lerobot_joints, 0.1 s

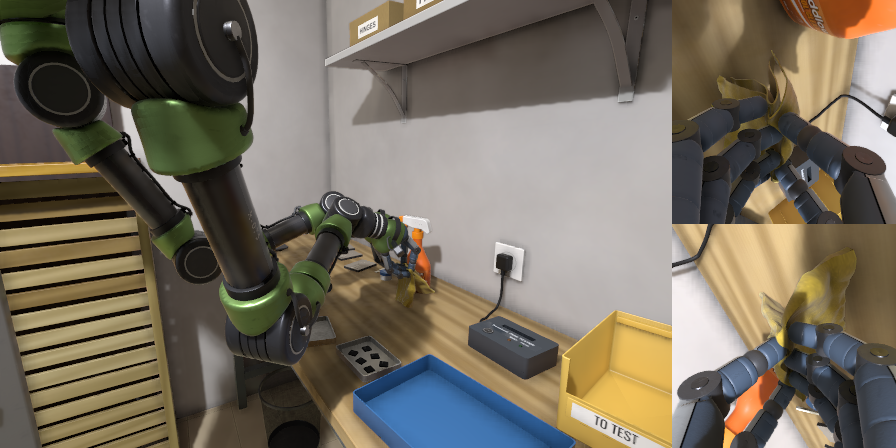R joints -24 15 97 123 65 66, 677 -104 923, 53 -15 -83, -66 54 -52, 0, tips 0 -6 144, 12 12 145, -12 6 147. L joints -17 24 84 38 -43 150, 710 -61 923, 34 -44 -83, 69 -48 54, 1, tips 0 5 145, 12 -20 146, -12 -8 148. Torso joints 589. Camera -73 -571 1237, 70 67 -22, 69 -73 -2
{"right_j1.pos": -23.8, "right_j2.pos": 15.5, "right_j3.pos": 96.6, "right_j4.pos": 123.1, "right_j5.pos": 65.1, "right_j6.pos": 66.2, "right_grip.pos": 0, "right_thumb_x.pos": 0.0, "right_thumb_y.pos": -6.4, "right_thumb_z.pos": 144.5, "right_index_x.pos": 11.5, "right_index_y.pos": 11.6, "right_index_z.pos": 144.6, "right_middle_x.pos": -11.5, "right_middle_y.pos": 6.2, "right_middle_z.pos": 147.3, "left_j1.pos": -16.5, "left_j2.pos": 23.8, "left_j3.pos": 83.9, "left_j4.pos": 38.3, "left_j5.pos": -42.9, "left_j6.pos": 150.3, "left_grip.pos": 1, "left_thumb_x.pos": 0.0, "left_thumb_y.pos": 4.6, "left_thumb_z.pos": 144.9, "left_index_x.pos": 11.5, "left_index_y.pos": -20.4, "left_index_z.pos": 145.8, "left_middle_x.pos": -11.5, "left_middle_y.pos": -7.5, "left_middle_z.pos": 148.5, "t1.pos": 589.4}

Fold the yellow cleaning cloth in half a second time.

{"right_j1.pos": -24.0, "right_j2.pos": 14.9, "right_j3.pos": 96.3, "right_j4.pos": 121.6, "right_j5.pos": 63.9, "right_j6.pos": 67.6, "right_grip.pos": 0, "right_thumb_x.pos": 0.0, "right_thumb_y.pos": 1.6, "right_thumb_z.pos": 140.6, "right_index_x.pos": 11.5, "right_index_y.pos": 10.5, "right_index_z.pos": 143.9, "right_middle_x.pos": -11.5, "right_middle_y.pos": -4.2, "right_middle_z.pos": 143.0, "left_j1.pos": -16.4, "left_j2.pos": 23.3, "left_j3.pos": 83.7, "left_j4.pos": 40.0, "left_j5.pos": -41.7, "left_j6.pos": 148.4, "left_grip.pos": 0, "left_thumb_x.pos": 0.0, "left_thumb_y.pos": 0.4, "left_thumb_z.pos": 143.0, "left_index_x.pos": 11.5, "left_index_y.pos": -20.1, "left_index_z.pos": 145.8, "left_middle_x.pos": -11.5, "left_middle_y.pos": 0.3, "left_middle_z.pos": 145.4, "t1.pos": 589.4}
